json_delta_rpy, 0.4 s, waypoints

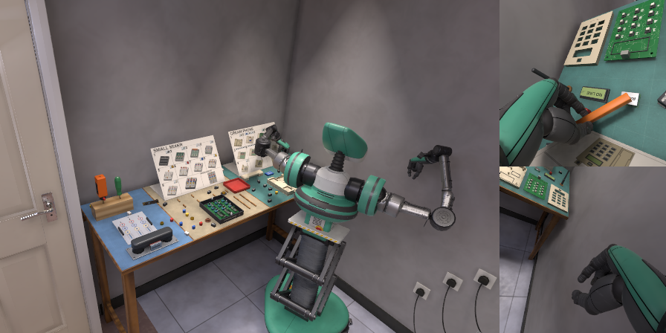R 335 -330 292, 2 1 -100, 65 76 2, 5, tips 15 32 124, 15 62 126, 7 44 74, -10 40 66, -21 39 59. L 519 507 59, 1 1 -100, -45 89 1, 0, tips 15 -36 125, 16 -59 126, 7 -44 64, -10 -41 57, -21 -40 52. Base. Camera -1474 -398 1065, 77 45 -45, 54 -84 8

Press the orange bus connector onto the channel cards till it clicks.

{"right": {"position": {"x": 0.2, "y": -0.6, "z": 0.0}, "rotation": {"roll": 0.1, "pitch": 0.1, "yaw": 0.7}, "thumb": {"thumb_x": 0.1, "thumb_y": -0.2, "thumb_z": 0.0}, "index": {"index_x": 0.3, "index_y": -1.0, "index_z": -0.1}, "middle": {"middle_x": 0.0, "middle_y": 0.0, "middle_z": 0.1}, "ring": {"ring_x": -0.1, "ring_y": 0.1, "ring_z": -0.2}, "little": {"little_x": 0.4, "little_y": 0.0, "little_z": 0.1}}, "left": {"position": {"x": -59.1, "y": -62.9, "z": 13.1}, "rotation": {"roll": -0.3, "pitch": 1.0, "yaw": -41.3}, "thumb": {"thumb_x": 1.1, "thumb_y": -10.0, "thumb_z": -3.0}, "index": {"index_x": 1.7, "index_y": 11.0, "index_z": -3.4}, "middle": {"middle_x": 0.0, "middle_y": -1.0, "middle_z": -1.0}, "ring": {"ring_x": -0.4, "ring_y": -0.2, "ring_z": -0.2}, "little": {"little_x": 0.3, "little_y": -0.2, "little_z": -0.4}}, "base": {"forward": 0.2, "left": -0.1, "turn_left": -0.1}}
